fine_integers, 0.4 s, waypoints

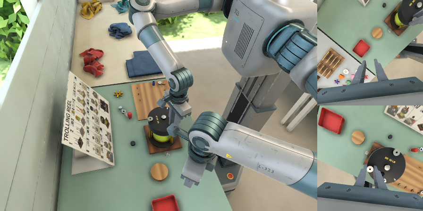R 419 157 174, 0 1 -100, 31 -95 -1, 24. L 453 431 265, 0 0 -100, -63 -77 0, 31. Base. Camera 626 639 874, -18 -65 -74, -97 23 3
41878,15656,17379,-30976,-4846,-49,2391,45277,43114,26450,29574,-10580,-31,3078,0,0,0

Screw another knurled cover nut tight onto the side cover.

41790,15517,17383,-31016,5183,-73,1406,45274,43084,26477,29590,-10587,-36,3078,-3,6,5
